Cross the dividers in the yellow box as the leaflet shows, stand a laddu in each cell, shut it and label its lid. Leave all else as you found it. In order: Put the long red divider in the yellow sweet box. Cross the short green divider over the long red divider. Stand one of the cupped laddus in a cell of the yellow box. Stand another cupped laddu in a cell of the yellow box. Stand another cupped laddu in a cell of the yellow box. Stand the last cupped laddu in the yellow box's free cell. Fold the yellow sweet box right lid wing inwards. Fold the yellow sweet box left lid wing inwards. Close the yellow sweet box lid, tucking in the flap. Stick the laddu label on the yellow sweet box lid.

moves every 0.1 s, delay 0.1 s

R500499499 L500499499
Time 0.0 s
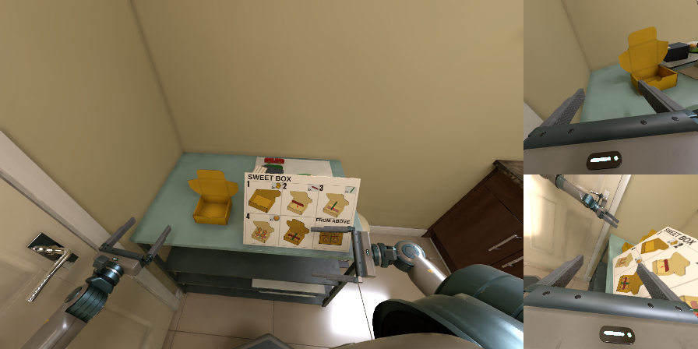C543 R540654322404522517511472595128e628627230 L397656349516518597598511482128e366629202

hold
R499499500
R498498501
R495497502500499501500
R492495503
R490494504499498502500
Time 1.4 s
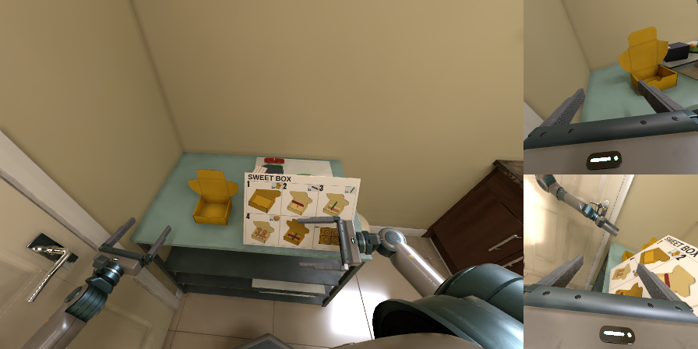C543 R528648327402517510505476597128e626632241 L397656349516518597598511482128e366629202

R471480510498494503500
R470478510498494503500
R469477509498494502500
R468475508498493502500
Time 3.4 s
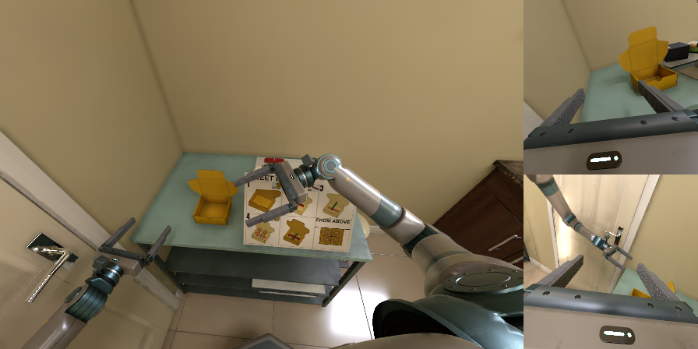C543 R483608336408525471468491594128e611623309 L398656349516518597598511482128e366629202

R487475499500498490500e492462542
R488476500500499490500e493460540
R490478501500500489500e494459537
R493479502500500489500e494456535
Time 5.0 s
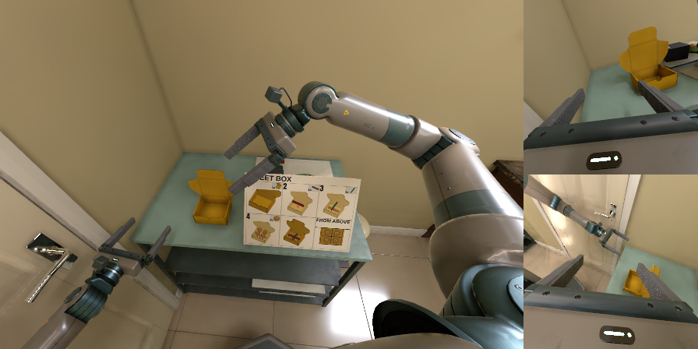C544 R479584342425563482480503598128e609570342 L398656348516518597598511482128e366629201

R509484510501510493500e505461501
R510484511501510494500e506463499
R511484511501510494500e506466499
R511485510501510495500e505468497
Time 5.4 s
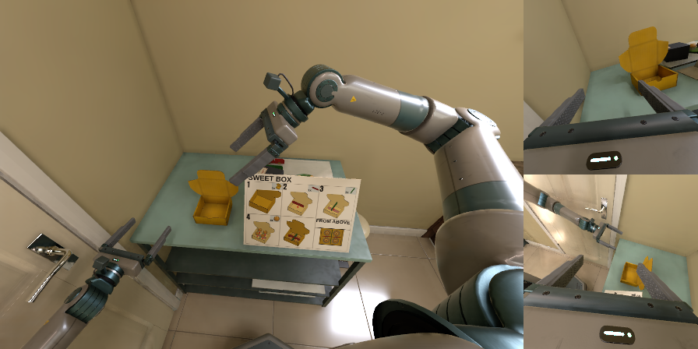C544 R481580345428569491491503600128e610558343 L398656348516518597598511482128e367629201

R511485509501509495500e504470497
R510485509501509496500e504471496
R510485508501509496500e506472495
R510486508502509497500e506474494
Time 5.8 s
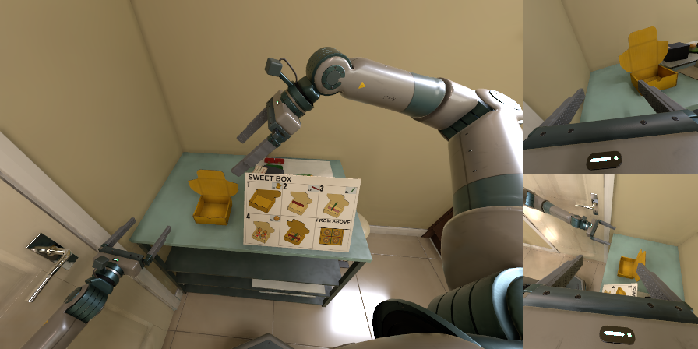C544 R484575348431573499501503600128e612548342 L398656348516518597598511482128e366629201

R510487507502509497500e506477494
R510488507501508498500e505481494
R509489506501507498500e504483495
R509489506501507499500e504484494
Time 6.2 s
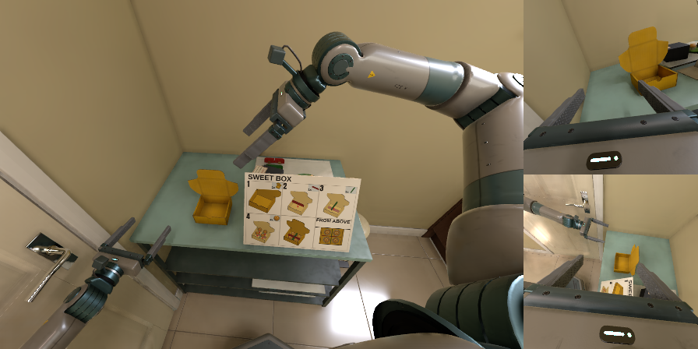C543 R487571351433574506510501599128e614540340 L398655348516518597598511482128e366629202

R508490505501506499500e504487495
R507491504500505499500e504487495
R506492503500505499500
R505493503500504499500
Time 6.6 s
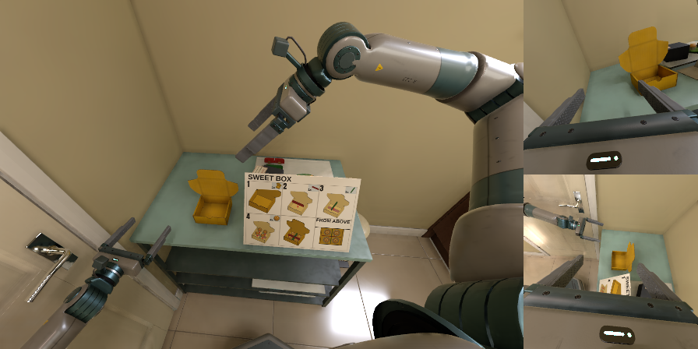C543 R490568353435575510516501599128e616536338 L398655348516518597598511482128e366629202

R504495502
R503496501501502500500
R503497500501502500500
hold
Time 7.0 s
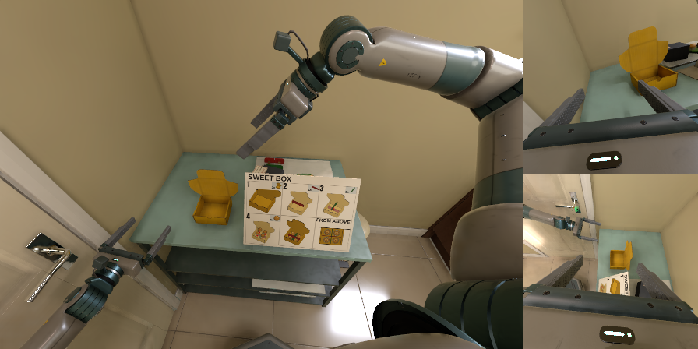C544 R491567354436576513520500598128e617534337 L398655348516518597598511482128e366629202

R501498499
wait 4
R501499498
R501498498
hold
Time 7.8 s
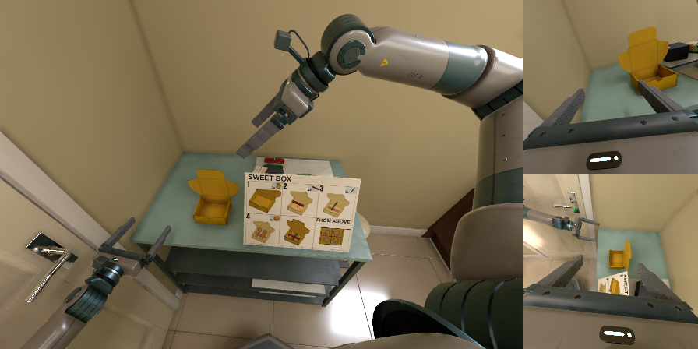C544 R491567354436575514521500598128e617533337 L398655348516518597598511482128e366629202

hold
hold
hold
B500497505
B499490515
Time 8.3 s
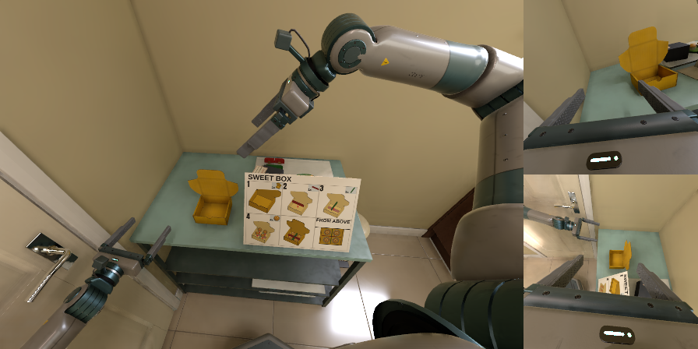C543 R491566354436575514521500598128e617533337 L398655348516518597598511482128e366629202

B498480530
B497470543
B497462555
B497456564
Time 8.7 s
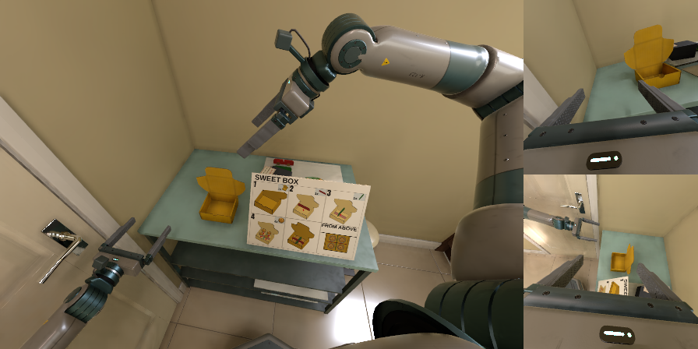C543 R491566354436576514521500598128e618533334 L398656349516518597598511482128e365629204

B498452572
B498449576
B498448577
B497450575
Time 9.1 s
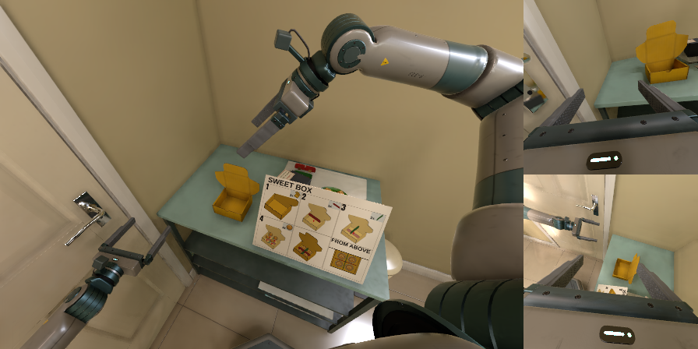C543 R491566354436576514521500598128e617533333 L398656349516518597598511482128e363629205

B497453571
R500499498 B497458563
B498464553
B498472541
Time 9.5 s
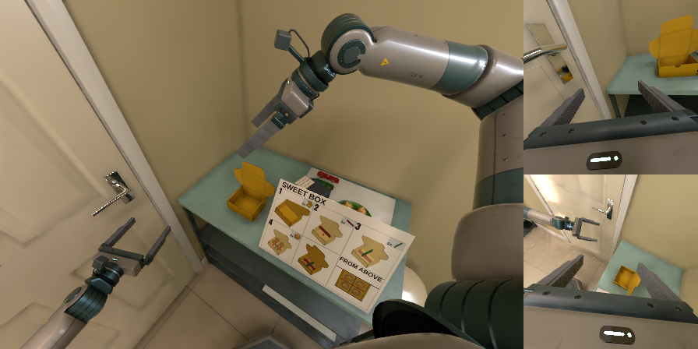C543 R491566354436575514521500598128e616533334 L397655349516518597598511482128e363629204

B498482528
B499492514
hold
hold
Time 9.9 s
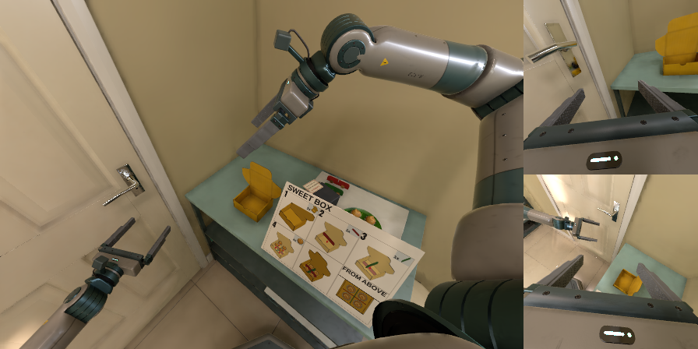C544 R491567354436575514521500598128e616533337 L397655348516518597598511482128e365629201

hold
hold
hold
R508505503500501499460
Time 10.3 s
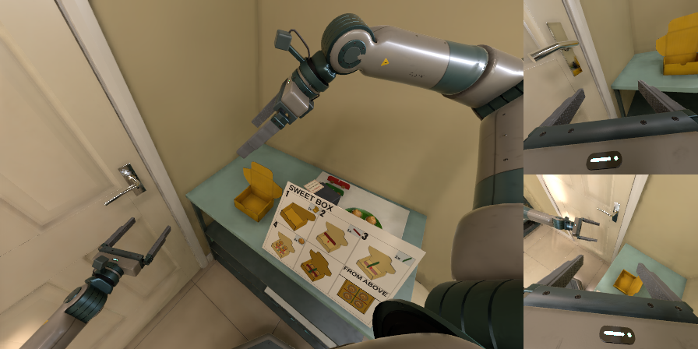C543 R491566354436576514521500598128e617533337 L398655348516518597598511482128e366629202

R514511507500502498460
R525522513499503497460
R536531519499504496460
R545538525498505495460
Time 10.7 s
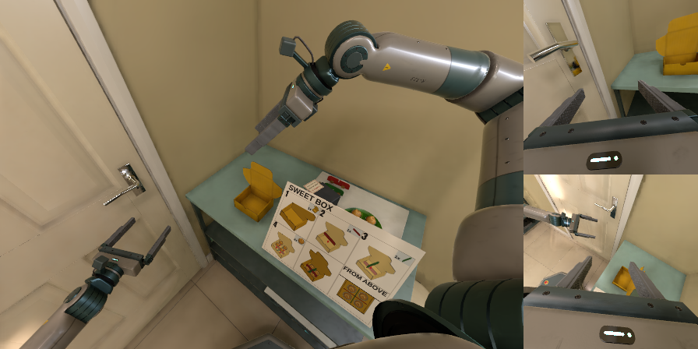C543 R496571356438577515523500597088e619535336 L398655348516518597598511482128e366629202

R551542528498506494460
R553545529498506494500e527519478
R553546529498507494460
R553546529498507493468
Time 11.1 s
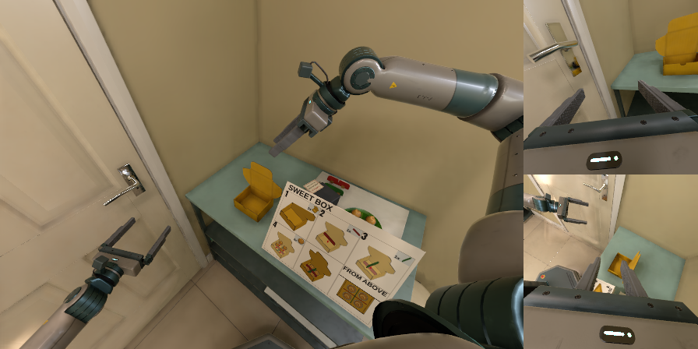C544 R510584365443581516528501596048e627542329 L397655348516518597598511482128e366629202

R553546529498507493500
R553546529498506493500
R554546529499506493500
R554545529499506493500
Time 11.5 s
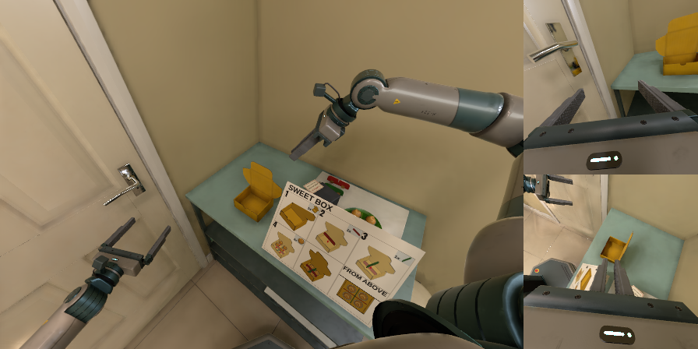C543 R527598375450585518535501594016e634547323 L398655349516518597598511482128e366629202

R554545529499507493500
R553545528498507493500e508509489
R553546528498507493500e507508492
R553545529498507493500e504508495
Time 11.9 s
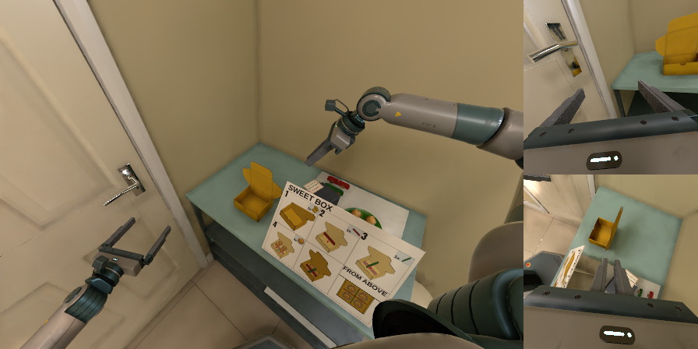C543 R543613384457588519541500591016e638552318 L397656349516518597598511482128e366629202

R554546529499507493500e502507498
R553545529499506493500
R553545529499506493500
R553545529499506493500
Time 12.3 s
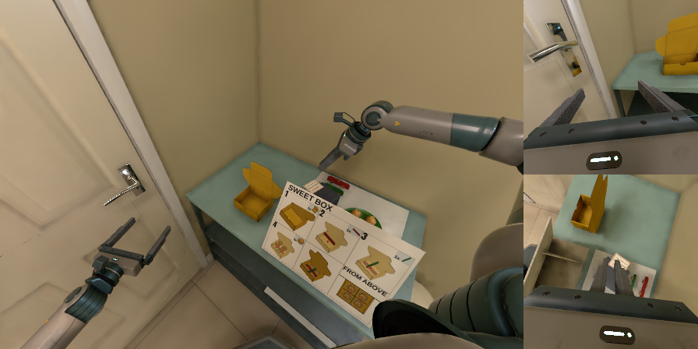C544 R560627393464591520547499588016e640554317 L397655349516518597598511482128e366629202

R553545529498507493500
R553545528498507493500
R553544528499507494500
R553544528499507493500
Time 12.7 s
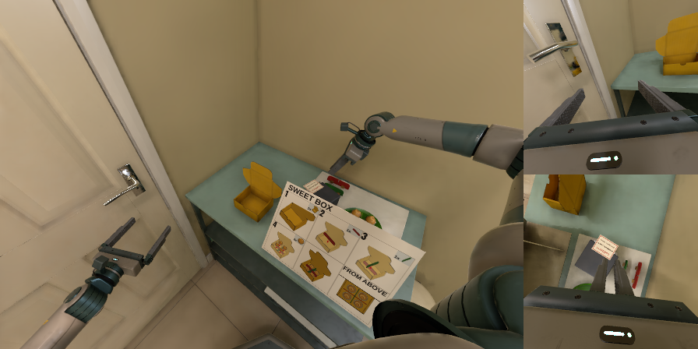C544 R576641402472594520553498585016e638557318 L397655348516518597598511482128e366629202

R553544528499507493500
R551542528499506493500
R547539526499506494500
R539531521500505495500e483511517
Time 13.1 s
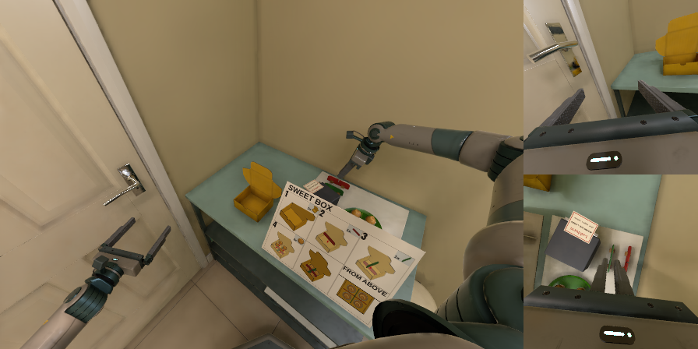C544 R592655411479596519558496581016e634561322 L397655348516518597598511482128e366629202

R528523515500504496500e485509515
R517513509
R508506504
hold
